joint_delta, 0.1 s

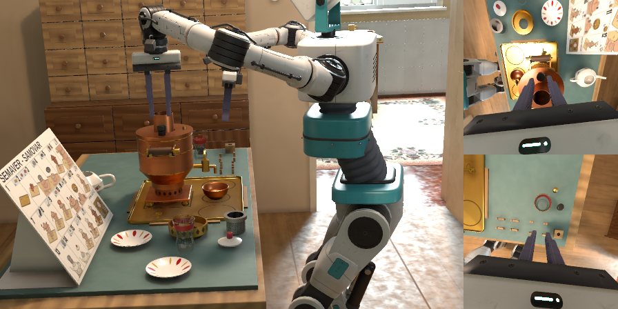R joints 103 50 -97 111 -87 84 -134, 459 -206 166, 14 4 -99, 26 -97 0, 24. L joints 121 47 -104 83 110 -101 -33, 496 300 297, 0 0 -100, 93 36 0, 34. Torso joints 332. Base. Camera -182 1933 675, 27 -92 -28, -96 -27 -4

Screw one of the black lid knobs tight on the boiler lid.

R500500500500500500500500 L520496468501514514745500 B500500500
